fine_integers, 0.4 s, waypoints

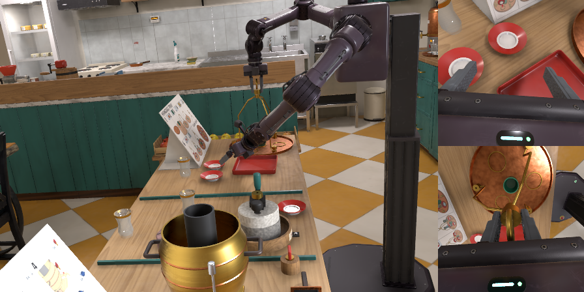R 503 -230 282, 0 0 -100, -99 -15 0, 32. L 552 118 69, 67 -41 -62, -52 -85 1, 110. Base. Camera 88 1716 651, 29 -91 -30, -96 -28 -10
50282,-23000,28208,-23831,20452,16,3159,55243,11762,6925,25287,-7091,12250,10996,0,0,0

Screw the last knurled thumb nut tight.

50287,-23134,28152,-23882,20413,15,6359,55244,11696,6927,25292,-7095,12247,10996,-7,3,-2
